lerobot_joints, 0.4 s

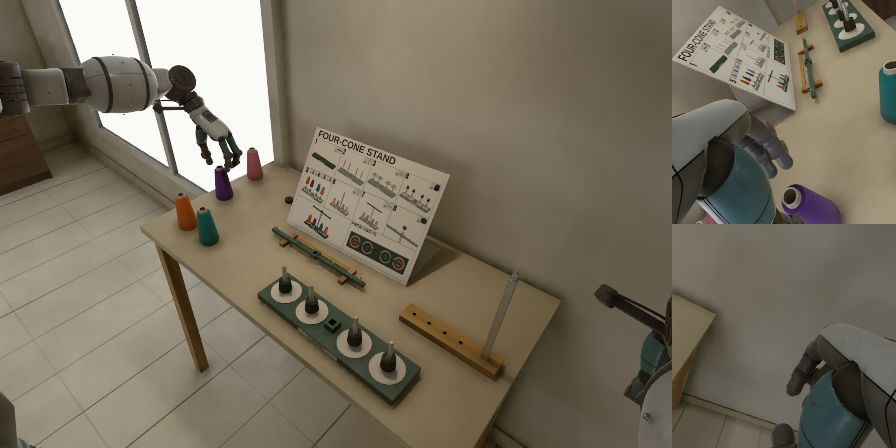R joints 88 68 -79 90 66 -49 28, 776 -497 242, -1 -1 -100, 100 0 -1, 20, tips 24 30 133, 25 87 135, 9 54 93. L joints 52 71 -43 68 115 -67 -81, 624 641 133, 1 1 -100, -49 87 0, 53, tips 21 -22 153, 34 -95 155, 9 -95 154. Torso joints 520. Base. Camera 204 -492 789, 49 62 -61, 79 -61 1
{"right_j1.pos": 87.6, "right_j2.pos": 68.2, "right_j3.pos": -79.2, "right_j4.pos": 89.7, "right_j5.pos": 66.0, "right_j6.pos": -49.2, "right_j7.pos": 28.2, "right_grip.pos": 17, "right_thumb_x.pos": 23.8, "right_thumb_y.pos": 29.9, "right_thumb_z.pos": 133.0, "right_index_x.pos": 25.1, "right_index_y.pos": 87.1, "right_index_z.pos": 134.9, "right_middle_x.pos": 8.5, "right_middle_y.pos": 54.3, "right_middle_z.pos": 92.8, "left_j1.pos": 51.6, "left_j2.pos": 70.9, "left_j3.pos": -43.4, "left_j4.pos": 68.4, "left_j5.pos": 115.1, "left_j6.pos": -67.1, "left_j7.pos": -80.5, "left_grip.pos": 44, "left_thumb_x.pos": 21.5, "left_thumb_y.pos": -21.9, "left_thumb_z.pos": 153.4, "left_index_x.pos": 33.6, "left_index_y.pos": -94.8, "left_index_z.pos": 154.8, "left_middle_x.pos": 8.8, "left_middle_y.pos": -95.4, "left_middle_z.pos": 154.2, "t1.pos": 519.7, "forward.pos": 0.0, "left.pos": 0.0, "turn_left.pos": 0.0}

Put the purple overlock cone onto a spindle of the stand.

{"right_j1.pos": 87.7, "right_j2.pos": 68.2, "right_j3.pos": -79.2, "right_j4.pos": 89.8, "right_j5.pos": 66.0, "right_j6.pos": -49.2, "right_j7.pos": 28.2, "right_grip.pos": 17, "right_thumb_x.pos": 23.9, "right_thumb_y.pos": 29.3, "right_thumb_z.pos": 132.8, "right_index_x.pos": 24.7, "right_index_y.pos": 87.1, "right_index_z.pos": 134.7, "right_middle_x.pos": 8.5, "right_middle_y.pos": 54.2, "right_middle_z.pos": 92.1, "left_j1.pos": 50.1, "left_j2.pos": 68.3, "left_j3.pos": -43.2, "left_j4.pos": 65.3, "left_j5.pos": 114.6, "left_j6.pos": -66.0, "left_j7.pos": -83.2, "left_grip.pos": 37, "left_thumb_x.pos": 21.7, "left_thumb_y.pos": -25.1, "left_thumb_z.pos": 153.4, "left_index_x.pos": 33.6, "left_index_y.pos": -90.6, "left_index_z.pos": 154.8, "left_middle_x.pos": 9.1, "left_middle_y.pos": -92.0, "left_middle_z.pos": 154.2, "t1.pos": 519.7, "forward.pos": 0.3, "left.pos": -0.1, "turn_left.pos": 0.0}
